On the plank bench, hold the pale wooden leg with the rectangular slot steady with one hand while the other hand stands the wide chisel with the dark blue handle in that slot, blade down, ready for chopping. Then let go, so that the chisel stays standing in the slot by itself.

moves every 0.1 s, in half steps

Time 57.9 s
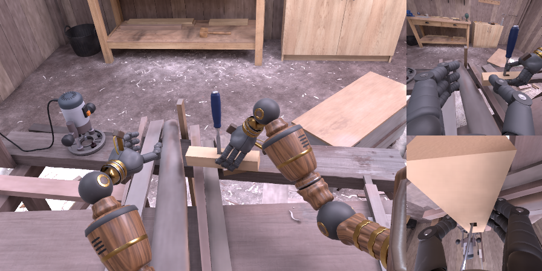C540 R508698453449585512475499403044t500466645i523527646m500528647r477528647e576692382 L449662432534527590594497465055t500537645i523464647m500464647r477464647e469684314

R576498512500494500500 L499498498
R576496512501494502500
R579498513501494502500
R579498515502494499500
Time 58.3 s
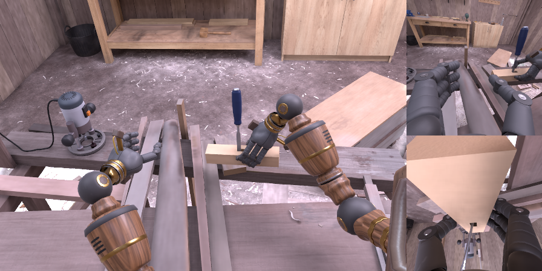C540 R525698456448585509480498402044t500466645i523527646m500528647r477528647e590693385 L449662433534527590594497465055t500537645i523464647m500464647r477464647e469684314

R581498512502496499500
R578502511500496500500 L501496497
R572506513500494500500 L499498496
R572510513500494500500
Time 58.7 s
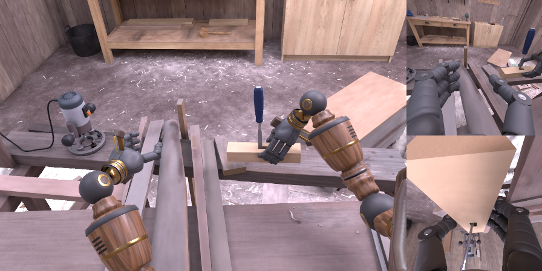C540 R542700459448585508483499401044t500466645i523527646m500528647r477528647e605692387 L449661432534527590594497465055t500537645i523464647m500464647r477464647e469684314

R572514513500494500500
R574518512 L499498498
R574522512503496501500
R572526511503496501500
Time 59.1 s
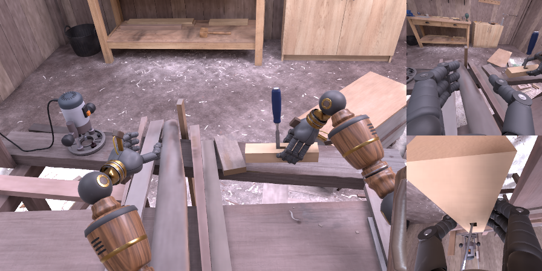C540 R558705462448585506487499401044t500466645i523527646m500528647r477528647e618690386 L449661432534527590594497465055t500537645i523464647m500464647r477464647e469684314

R572528511500496500500
R572530511500496500500 L502498499
R560530509501496502500 L502498499
R546526505501496502500 L502496495
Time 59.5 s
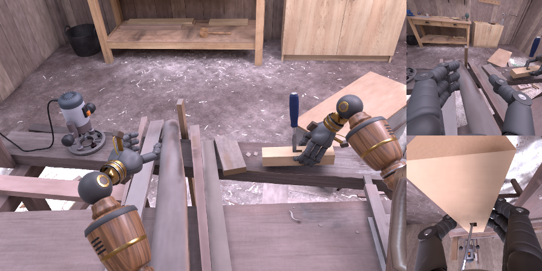C540 R572712465447585504490499400044t500466645i523527646m500528647r477528647e628689384 L449662432534527590594497465055t500537645i523464647m500464647r477464647e469684314

R529524503501498502500 L501496497
R513522502503500503500 L501500502
R504516501501500504500
R502510499501500504500
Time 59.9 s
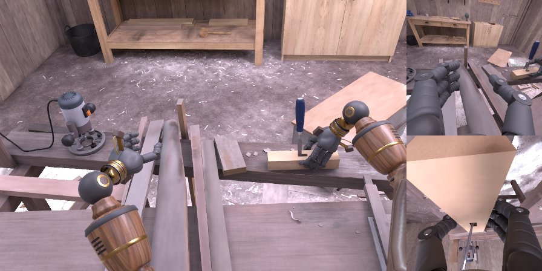C540 R576718466446584504492499400044t500466645i523527646m500528647r477528647e631689383 L449662433534527590594497465055t500537645i523464647m500464647r477464647e469684314

R501504497
R501504497501500502500
R499502498
R497500499501500502500
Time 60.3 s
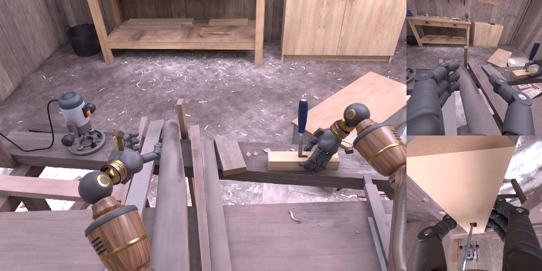C540 R577719465444583504492499400044t500466645i523527646m500528647r477528647e632690382 L449661432534527590594497465055t500537645i523464647m500464647r477464647e469684314

hold
hold
hold
R500502500t500512498i500493498m500493498r500493498
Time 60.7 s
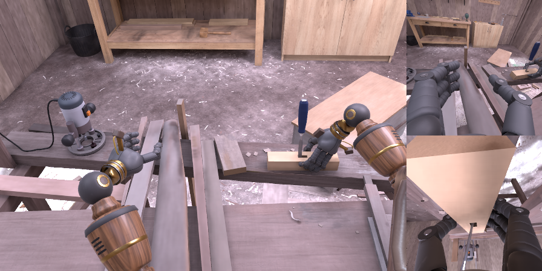C540 R576719465444583504491499400044t500466645i523527646m500528647r477528647e632690382 L449661432534527590594497465055t500537645i523464647m500464647r477464647e469684314

Rt500499500i500499500m500499500r500499500
Rt500498500i500501500m500501500r500501500
R502502499t500498500i500503500m500503500r500503500 L502498499
Rt500497500i500504500m500504500r500504500
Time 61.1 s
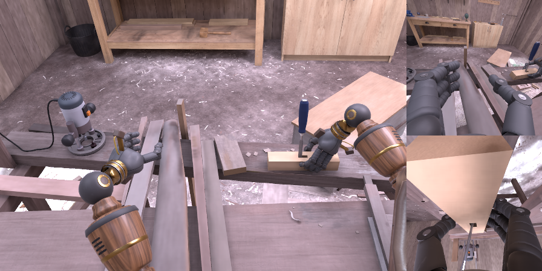C540 R577719465444583504491499400049t500463645i523529646m500529647r477530647e632690382 L449661432534527590594498465055t500537645i523464647m500464647r477464647e469684314

Rt500493500i500510500m500511500r500510500
R496500499t500493500i500511500m500510500r500510500
Rt500496500i500511500
Ri500509500 L499498498
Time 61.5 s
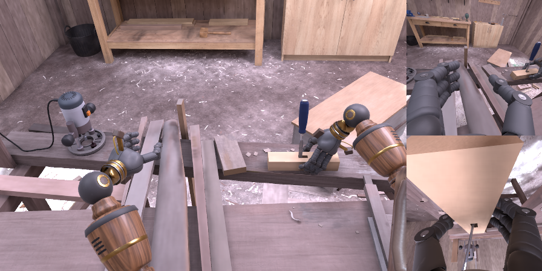C540 R576719465444583504492499400064t500457645i523539646m500539647r477539647e632690382 L449661432534527590594497465055t500537645i523464647m500464647r477464647e469684314

hold
R504496499t500498500i500506500m500503500r500503500
R506490500i500503500
R515482499i500499500
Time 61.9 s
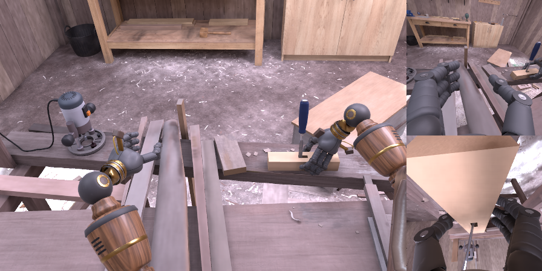C540 R577719465444583504491499400068t500456645i523546646m500542647r477542647e632689382 L449661432534527590594497465055t500537645i523464647m500464647r477464647e469684314

R522470497i500497500
R530460494
R535452490
R538446482 L501498497
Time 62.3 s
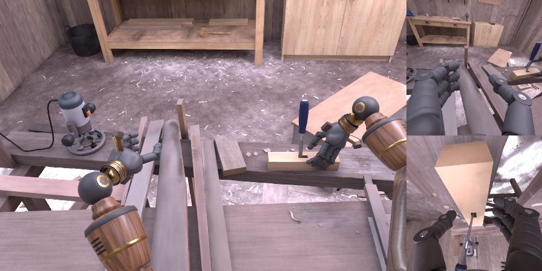C540 R582711464444583504492499400069t500456645i523543646m500543647r477543647e638685382 L449661432534527590594497465055t500537645i523464647m500464647r477464647e469684314

R543442477
R544446474
R540452475 L503498501
R529462481
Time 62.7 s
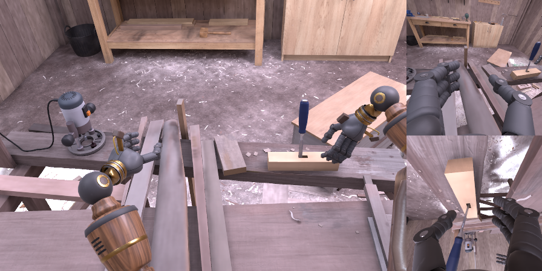C540 R592699459444583504491499400069t500456645i523543646m500543647r477543647e652676379 L449661432534527590594497465055t500537645i523464647m500464647r477464647e469684314

R519474487
R510486492
hold
L500500500
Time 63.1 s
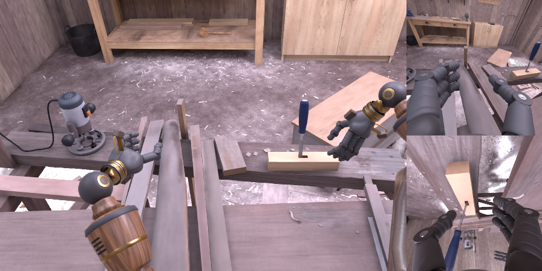C540 R594696457444583504491499400069t500456645i523543646m500543647r477543647e656672378 L449661432534527590594497465055t500537645i523464647m500464647r477464647e469684314

R498500501 L497500499
hold
L500498500
hold
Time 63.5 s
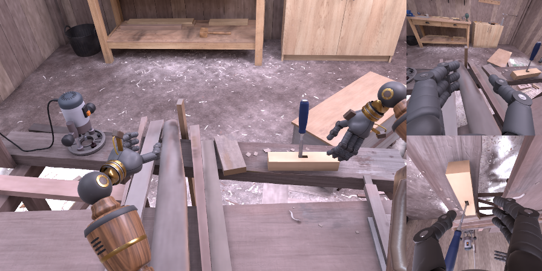C540 R594696458444583504491499400069t500456645i523543646m500543647r477543647e655673378 L449662433534527590594497465055t500537645i523464647m500464647r477464647e469684314

R503498497
hold
R499500498 L497500499
R496502499 L496502499
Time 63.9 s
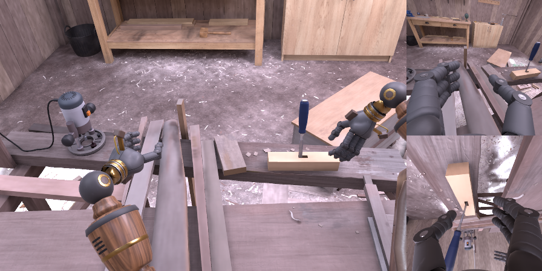C540 R595696457444583504491499400069t500456645i523543646m500543647r477543647e656672377 L449661432534527590594498465055t500537645i523464647m500464647r477464647e469684314

hold
hold
hold
hold
hold
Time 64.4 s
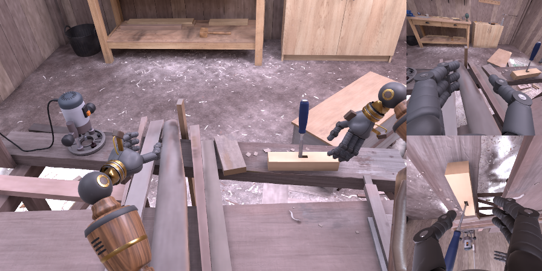C540 R594696457444583504492499400069t500456645i523543646m500543647r477543647e656673378 L449661432534527590594498465055t500537645i523464647m500464647r477464647e469684314

hold
hold
hold
hold
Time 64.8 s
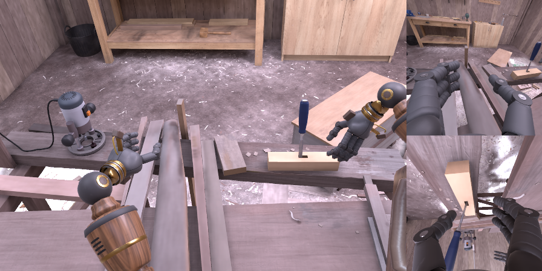C540 R594696457444583504492499400069t500456645i523543646m500543647r477543647e655673378 L448662432534527590594497466055t500537645i523464647m500464647r477464647e469684314

L504496499
L504498501
L503500503
hold
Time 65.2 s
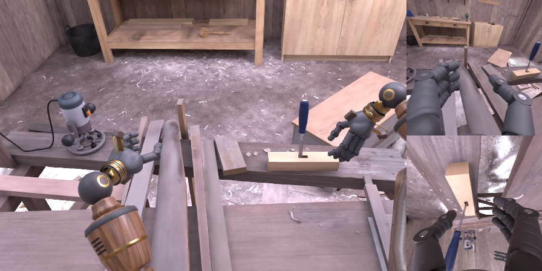C540 R595696457444583504491499400069t500456645i523543646m500543647r477543647e656672377 L449661432534527590594497465055t500537645i523464647m500464647r477464647e469684314

hold
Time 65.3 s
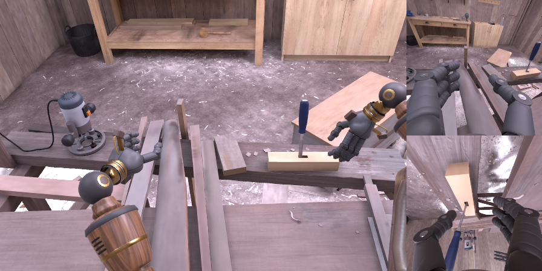C540 R595696457444583504491499400069t500456645i523543646m500543647r477543647e656672377 L449661432534527590594497465055t500537645i523464647m500464647r477464647e469684314

hold
hold
hold
hold
hold
R499498498
L499500496500500500500
R494500502 L497502499
hold
hold
hold
L500498500
hold
L503498501
hold
hold
L499500498
hold
R499498498
hold
hold
hold
hold
hold
hold
hold
hold
R500500500
hold
hold
hold
hold
hold
R500498500 L499498498
R496500501 L496500499
hold
L499498498
hold
hold
hold
L503500501
R504498499
hold
hold
hold
R499498498
R502500499 L501500502
hold
hold
L501498497
hold
hold
hold
R498498501
R501498497
R501498497 L499496496
hold
hold
R496500501
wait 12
L503500503
hold
hold
hold
L499500498
hold
L499500498
hold
hold
hold
hold
hold
R499498498 L501496497
hold
hold
L497500499
hold
R500498500
hold
hold
R504500499
hold
hold
R499498498
L502498499
R501498497 L500498500
R502500499 L501498502
L501500502
L503500501
R500498500
hold
hold
hold
R497500499 L497498497
hold
R501498497
L502498499
L500502500
hold
L497498499
R499498498
R499498498
L502500499
hold
R504498499
L502498499
hold
R499498498 L502498499
hold
R503500501 L501500502
hold
L502498499
hold
hold
hold
hold
R497500499
L499498496
R501498497
L499498498
L498500501
hold
hold
L501498497
hold
R500498500
R502498499 L503500501
done
